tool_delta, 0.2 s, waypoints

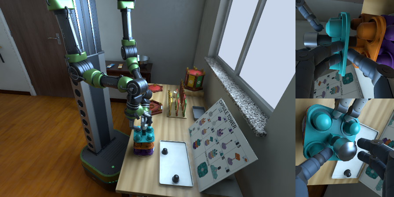R -8 540 601, 39 90 17, 82 -43 37, 38, tips 0 -28 146, 12 27 147, -12 27 147. L -5 605 661, -1 14 -99, 0 99 14, 3, tips 0 10 145, 12 -10 146, -12 -12 146. Base. Camera 722, 1 53 85, 100 -3 0

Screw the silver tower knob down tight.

R498499501501529438499t500500500i500501499m500501500 L500501500500500500497t500486493i500509497m500513494 B500500500
